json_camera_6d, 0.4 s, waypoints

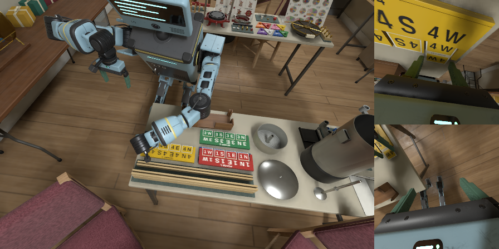R -342 -208 829, -6 56 83, -95 -29 12, 110. L -187 75 912, 2 -3 100, -99 -13 2, 62. Base. Camera 833, 6 -56 -83
{"right": {"position": [-0.342, -0.208, 0.829], "rotation": [-0.303, 0.778, -0.550, -0.951, -0.285, 0.121], "gripper": 0.110}, "left": {"position": [-0.187, 0.075, 0.912], "rotation": [-0.133, 0.991, 0.030, -0.991, -0.133, 0.021], "gripper": 0.062}, "base": [0.000, 0.000, 0.000]}

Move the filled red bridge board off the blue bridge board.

{"right": {"position": [-0.342, -0.208, 0.829], "rotation": [-0.303, 0.778, -0.551, -0.951, -0.286, 0.120], "gripper": 0.110}, "left": {"position": [-0.183, 0.043, 0.933], "rotation": [-0.132, 0.964, -0.229, -0.991, -0.131, 0.020], "gripper": 0.034}, "base": [0.000, 0.000, 0.000]}
